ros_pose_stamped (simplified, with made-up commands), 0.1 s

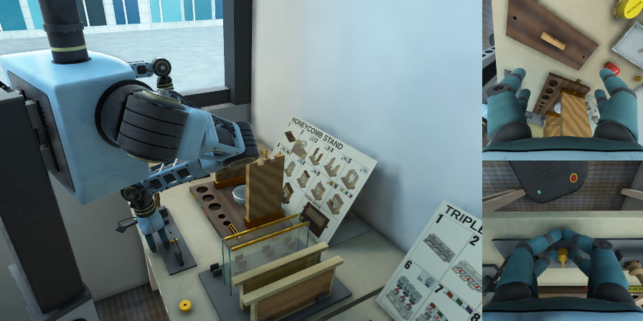R 184 33 18, 14 -5 -99, 31 95 0, 0, tips 19 -8 129, 19 6 129, -19 15 131, -19 -15 131. L 482 349 220, 2 -17 -98, 99 12 0, 107, tips 19 62 131, 19 -62 131, -19 -62 131, -19 62 131. Base. Camera -175 -680 717, 62 62 -48, 71 -70 0
right_pose: {position: {x: 0.1841, y: 0.0326, z: 0.0182}, orientation: {x: 0.155, y: 0.985, z: -0.012, w: 0.075}}
right_gripper: {position: 0.0000}
right_thumb: {thumb_x: 0.0186, thumb_y: -0.0079, thumb_z: 0.1291}
right_index: {index_x: 0.0186, index_y: 0.0064, index_z: 0.1286}
right_middle: {middle_x: -0.0186, middle_y: 0.0147, middle_z: 0.1306}
right_ring: {ring_x: -0.0186, ring_y: -0.0153, ring_z: 0.1306}
left_pose: {position: {x: 0.4819, y: 0.3494, z: 0.2203}, orientation: {x: 0.663, y: 0.744, z: -0.058, w: 0.065}}
left_gripper: {position: 0.1072}
left_thumb: {thumb_x: 0.0188, thumb_y: 0.0616, thumb_z: 0.1310}
left_index: {index_x: 0.0186, index_y: -0.0617, index_z: 0.1311}
left_middle: {middle_x: -0.0186, middle_y: -0.0618, middle_z: 0.1309}
left_ring: {ring_x: -0.0186, ring_y: 0.0620, ring_z: 0.1311}
base: {forward: 0.0000, left: 0.0000, turn_left: 0.000}

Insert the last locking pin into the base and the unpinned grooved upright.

right_pose: {position: {x: 0.1857, y: 0.0311, z: 0.0455}, orientation: {x: 0.218, y: 0.973, z: -0.016, w: 0.075}}
right_thumb: {thumb_x: 0.0186, thumb_y: -0.0078, thumb_z: 0.1287}
right_index: {index_x: 0.0186, index_y: 0.0052, index_z: 0.1280}
right_middle: {middle_x: -0.0186, middle_y: 0.0071, middle_z: 0.1282}
right_ring: {ring_x: -0.0186, ring_y: -0.0079, ring_z: 0.1282}
left_pose: {position: {x: 0.4823, y: 0.3495, z: 0.2204}, orientation: {x: 0.663, y: 0.744, z: -0.058, w: 0.065}}
left_thumb: {thumb_x: 0.0188, thumb_y: 0.0619, thumb_z: 0.1310}
left_index: {index_x: 0.0186, index_y: -0.0621, index_z: 0.1309}
left_middle: {middle_x: -0.0186, middle_y: -0.0622, middle_z: 0.1308}
left_ring: {ring_x: -0.0186, ring_y: 0.0624, ring_z: 0.1310}
base: {forward: 0.0000, left: -0.0002, turn_left: 0.001}
